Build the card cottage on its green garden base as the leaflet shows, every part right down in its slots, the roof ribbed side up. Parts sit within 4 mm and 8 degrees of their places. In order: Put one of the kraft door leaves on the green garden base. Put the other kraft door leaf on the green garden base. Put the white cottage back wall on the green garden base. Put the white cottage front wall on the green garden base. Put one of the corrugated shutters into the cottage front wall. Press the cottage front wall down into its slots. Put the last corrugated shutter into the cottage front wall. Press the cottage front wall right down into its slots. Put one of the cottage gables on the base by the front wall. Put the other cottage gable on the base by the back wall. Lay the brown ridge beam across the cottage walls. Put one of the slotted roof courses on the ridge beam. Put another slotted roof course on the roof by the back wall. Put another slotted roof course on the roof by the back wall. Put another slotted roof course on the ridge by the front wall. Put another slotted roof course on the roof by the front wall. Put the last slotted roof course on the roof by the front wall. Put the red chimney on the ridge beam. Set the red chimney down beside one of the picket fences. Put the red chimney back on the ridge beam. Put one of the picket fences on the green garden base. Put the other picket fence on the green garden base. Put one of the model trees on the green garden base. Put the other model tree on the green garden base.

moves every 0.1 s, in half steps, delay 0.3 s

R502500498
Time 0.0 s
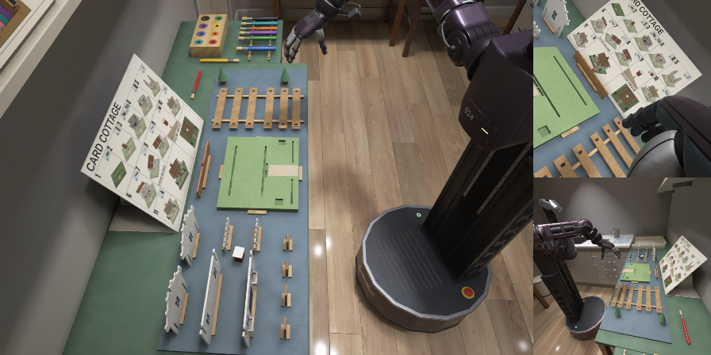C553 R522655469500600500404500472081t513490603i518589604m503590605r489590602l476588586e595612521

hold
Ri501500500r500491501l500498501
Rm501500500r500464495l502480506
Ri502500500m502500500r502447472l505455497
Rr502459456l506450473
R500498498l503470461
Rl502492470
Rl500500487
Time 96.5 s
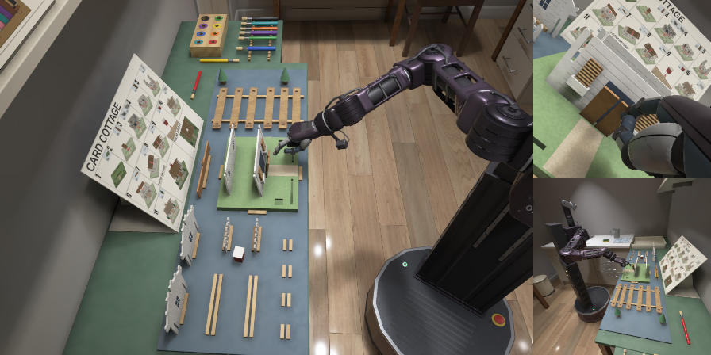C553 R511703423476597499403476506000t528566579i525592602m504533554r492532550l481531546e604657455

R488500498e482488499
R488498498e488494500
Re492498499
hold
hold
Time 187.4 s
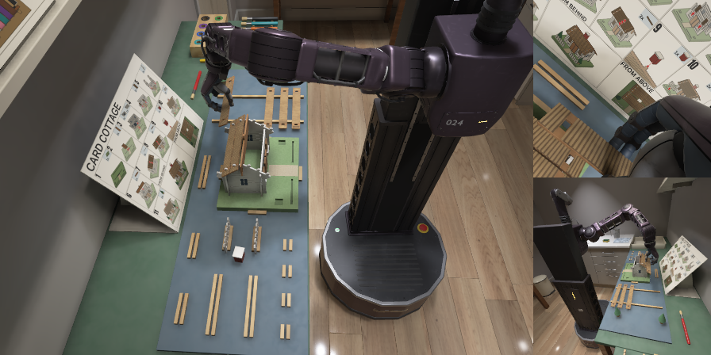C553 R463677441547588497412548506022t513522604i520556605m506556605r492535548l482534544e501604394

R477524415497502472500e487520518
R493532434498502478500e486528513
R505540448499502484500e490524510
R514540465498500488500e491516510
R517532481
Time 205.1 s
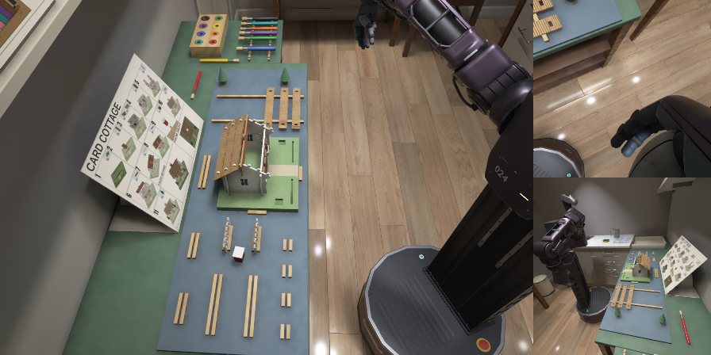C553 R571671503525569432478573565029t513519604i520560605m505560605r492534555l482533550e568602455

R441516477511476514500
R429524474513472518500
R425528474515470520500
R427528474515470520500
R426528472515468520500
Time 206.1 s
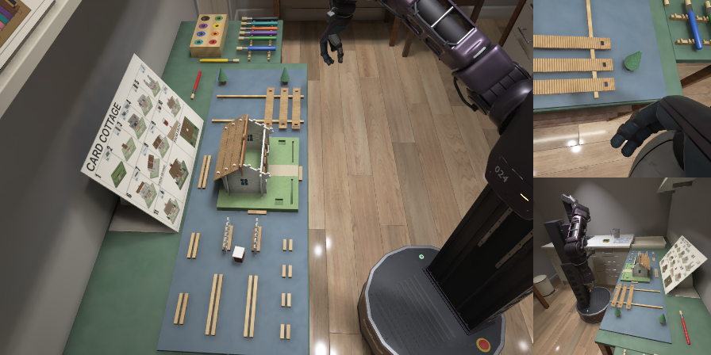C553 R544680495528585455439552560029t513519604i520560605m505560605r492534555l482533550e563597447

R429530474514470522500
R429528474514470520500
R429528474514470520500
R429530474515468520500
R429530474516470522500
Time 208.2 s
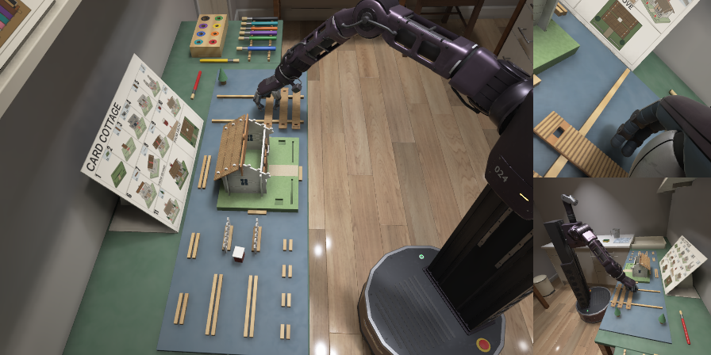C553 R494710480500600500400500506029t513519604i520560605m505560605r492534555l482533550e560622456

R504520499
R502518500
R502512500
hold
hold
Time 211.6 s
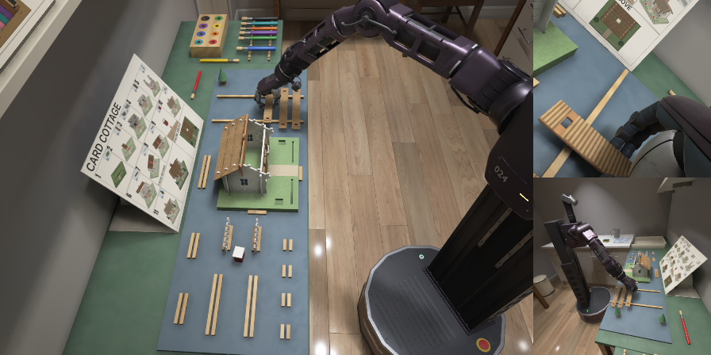C553 R494708480500600499400501506022t513522604i520556605m506556605r491535547l482535543e560620455

R503396455503500516500
R503404435502500522500
R504420416503500528500
R505442400502500534500
R502462390502500538500
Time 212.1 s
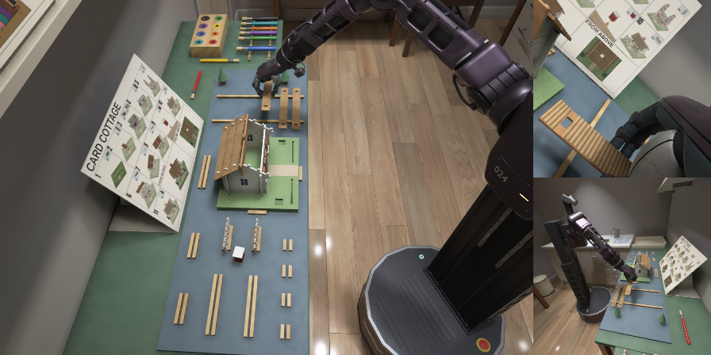C553 R493689474492600501400492506022t513522604i520556605m506556605r491535547l482535543e566606455

R498476381503500540500
R496484379503500542500
R495488377503498542500
R496490379503498542500
R494496383503500542500
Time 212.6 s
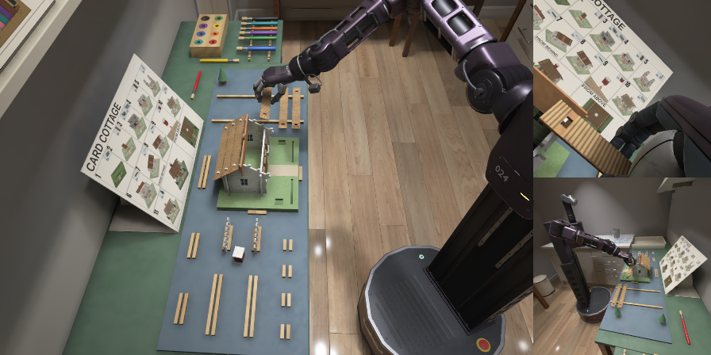C553 R493678449464593503407463506022t514522604i520556605m506556605r491535547l482535543e586613471

R493500388503500542500
R488510403502500536500
R481522424501500528500
R479530449501500518500
R479530473502500510500
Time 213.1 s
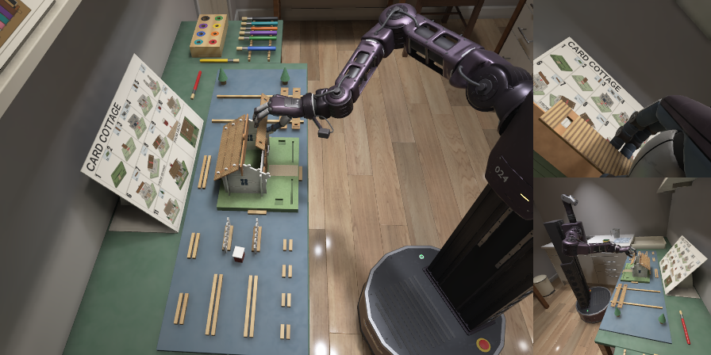C553 R491675419432573505427432504022t514522604i520556605m506556605r491535547l482535543e578644469

R486524488
R493514495500500502500
R500504498
hold
hold
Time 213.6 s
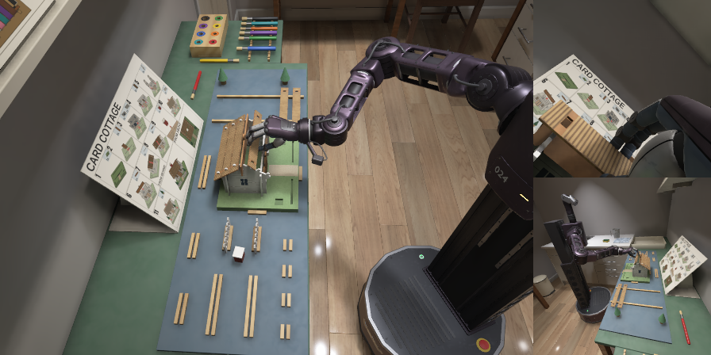C553 R486681412426567506433425504022t514522604i520556605m506556605r491535547l482535543e574657463

hold
hold
Rt500511497i500494499m499496499r500501500
R500500498
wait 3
R500502498498500502500
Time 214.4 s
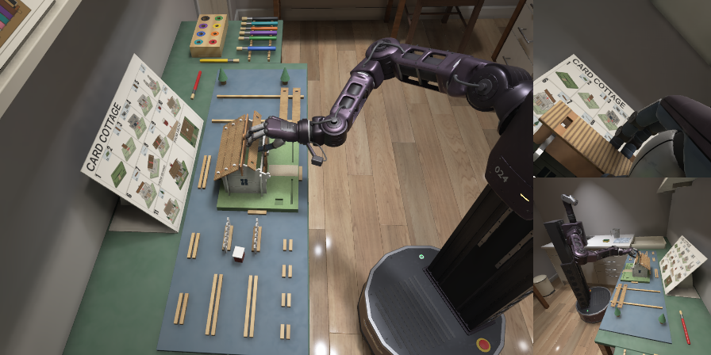C553 R486681412426567506434425504022t513522604i520556606m505557605r491536547l482535543e574657463

R498506498
R498506498498500502500
hold
hold
hold
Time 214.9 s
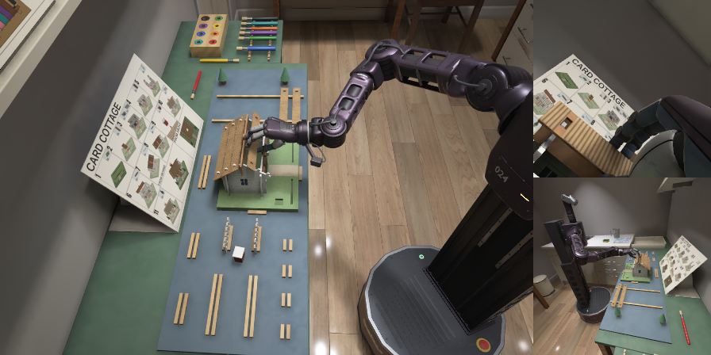C553 R485682412425566505434425504022t513522604i520556606m505557605r491536547l482535543e574658463

R500502498
R500506498
R498506498
hold
R500500498
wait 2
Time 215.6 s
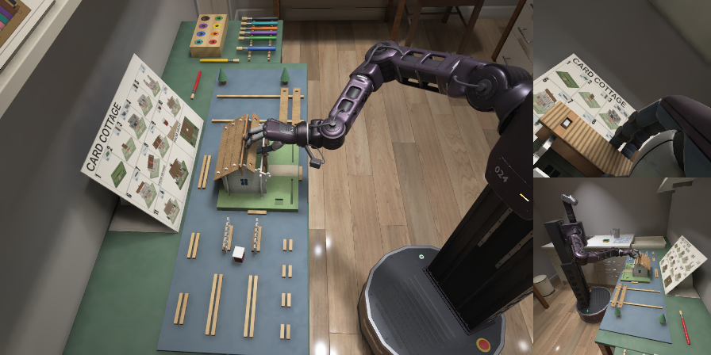C553 R485683412425566505435424504022t513522604i520556606m505557605r491536547l482535543e574659462

R502498498t501508498i499495499m500496499
R504496497t500503500i500498500m500499500
Rt500499500i500501500m500501500
Rt500497500i500503500m500503500
Ri500503500m500503500
hold
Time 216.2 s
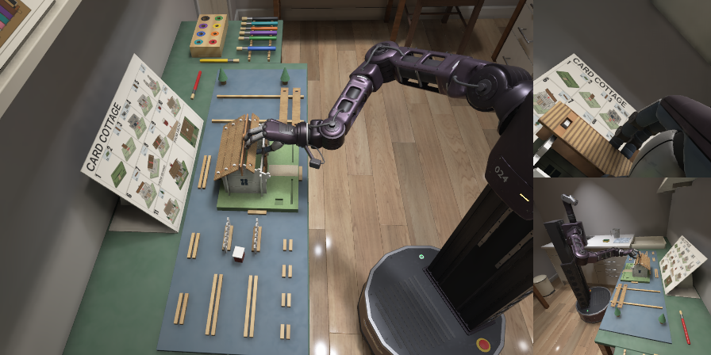C553 R485683412425566505435424504024t513521605i520557606m505557606r491536547l482535543e574659462

Ri500502500r500500501l500500502
Rr500498505l501498504
Ri500500499r500499504l500499503
R504494499r500499505l500499504
R512484498r500499504l500499503
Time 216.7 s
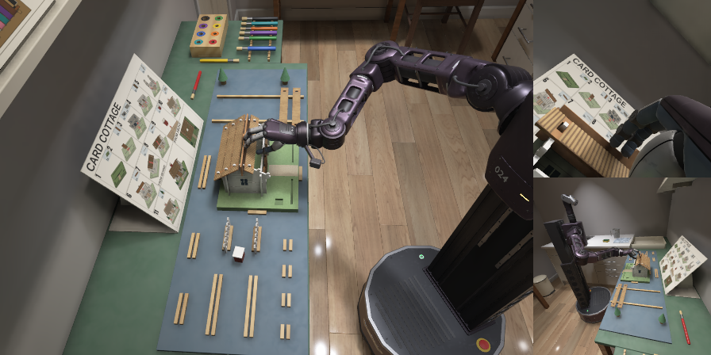C553 R485683412425566505435425504029t513519604i520560606m505560606r491536548l482535544e574659462

R523472506500500498500
R538462518499500492500r500500502
R542470546499500482500l501500501
R541494574499500472500r500500501
R532518596498500464500
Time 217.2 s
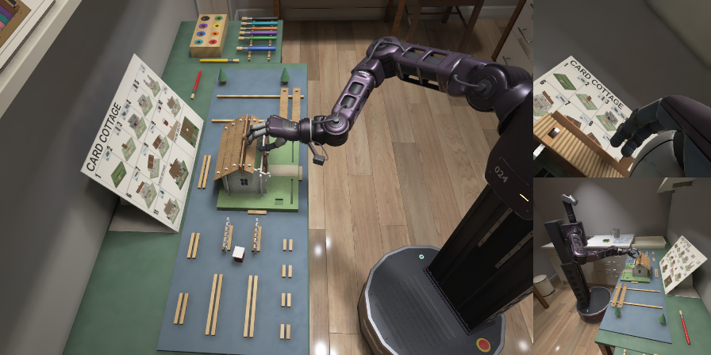C553 R488680413425566505434425505029t513519604i520560605m505560606r491534554l482533549e574656464

R526532603498500462500
R520540606497500460500
R520542606497500460500
R520542606497500460500
R520542606499500460500
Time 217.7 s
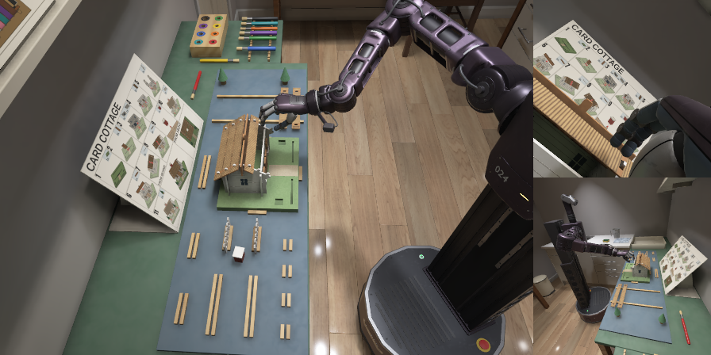C553 R497683436447585503415447505029t513519604i520560605m505560606r492534556l482533550e584625473

R518542606499500460500
R518544605497500460500
R517544599498500464500
R516548584499500468500
R513548565500500474500
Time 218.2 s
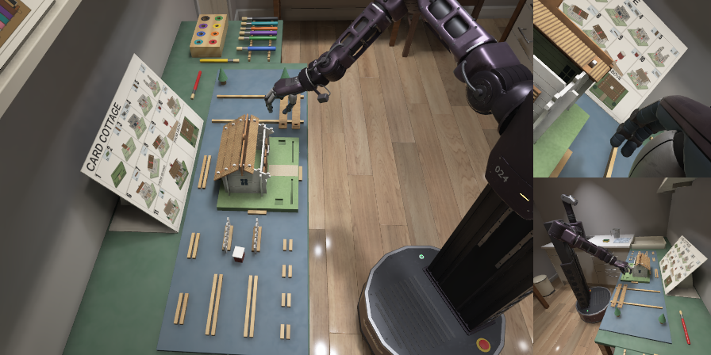C553 R502695462478598501403478506029t513519604i520560605m505560606r492534556l482533550e584613470

R510552549499500480500
R505546532500500488500
R505540517501500494500
R503526506
R504512499
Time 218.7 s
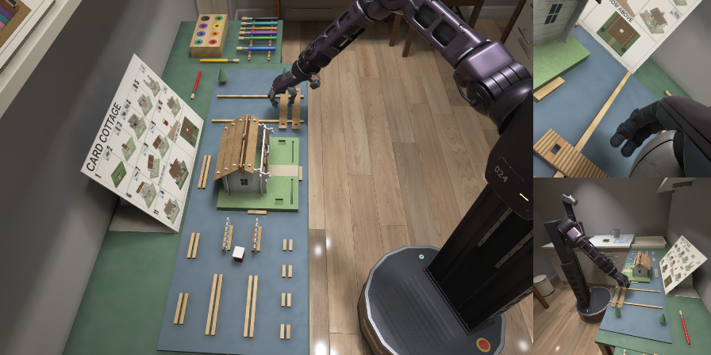C553 R505706477498600499400498506029t513519604i520560605m505560606r492534556l482533550e575614466

hold
hold
hold
R500508498
R500516498
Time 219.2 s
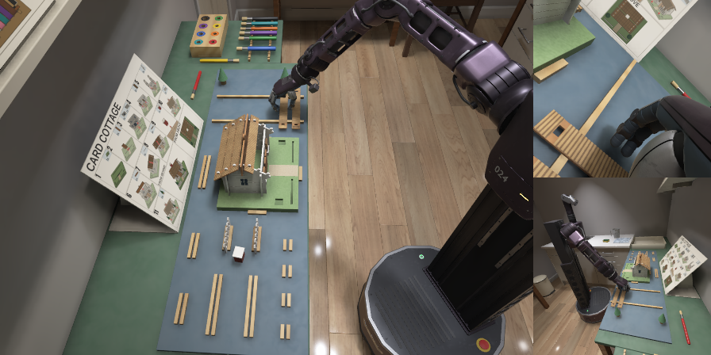C553 R506710479500600500400500506029t513519604i520560605m505560606r492534556l482533550e574618466

R500522498
R502518498
R502512498
hold
R502498498500500500500
Rt500505500i499496500m500494499
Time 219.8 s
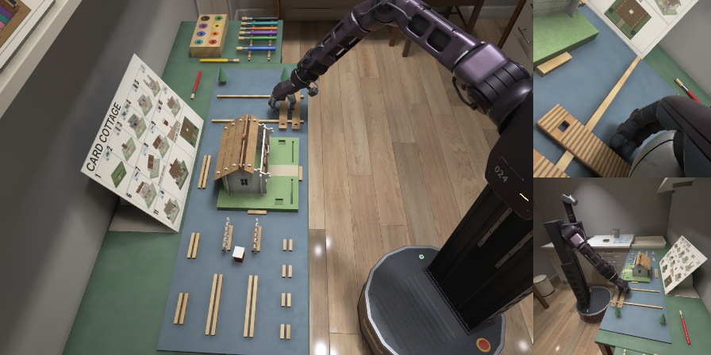C553 R506714479500600500400500506029t513519604i520560605m505560606r492534556l482533550e573622466

hold
Ri500496500m500495500
Rt500501500i500501500m501500500
Rt500506499i500499500m500498499r500500499l500500499
Rt501511497i499496499m500496498r500500497l500500498
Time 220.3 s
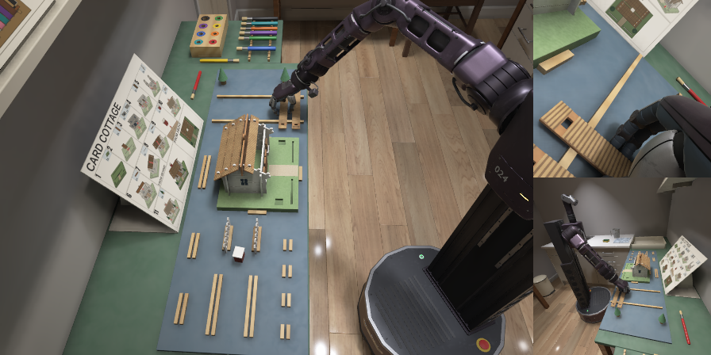C553 R506715479500600500400500506024t513521605i520557605m505557605r492534556l482533550e573622466

Rm500495498
R502488498t500510497i499494499m500494498r500500498l501500498
R502478498r500500498l501501498
R502470498r500500498
R502472498t501510498i500495499r500500498l500500498
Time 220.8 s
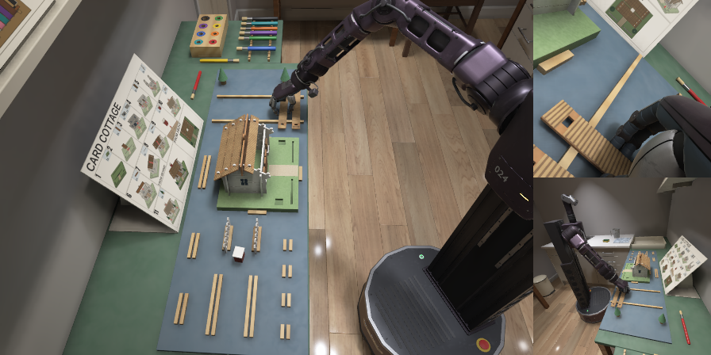C553 R506715479500600500400500506022t513523604i520557605m505557605r492534553l482533548e573622466

R502480498
Rr500500498l500500498
hold
hold
R502486498r500501498l500501499
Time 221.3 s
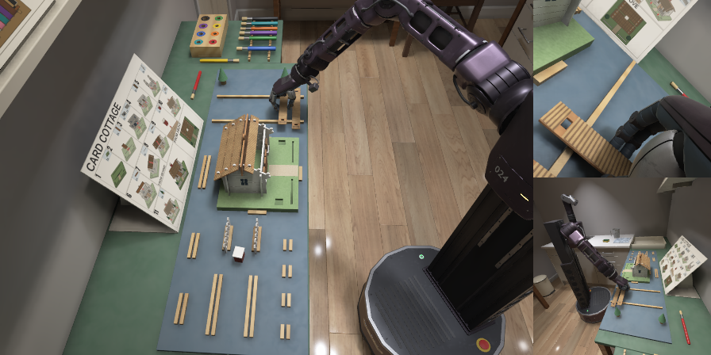C553 R506709479500600500400500506022t513522604i520557605m505557605r492534550l482533545e573617465

R501472496
R498446490500500502500
R499426482501500506500
R498410462500500514500
R496414440501500520500
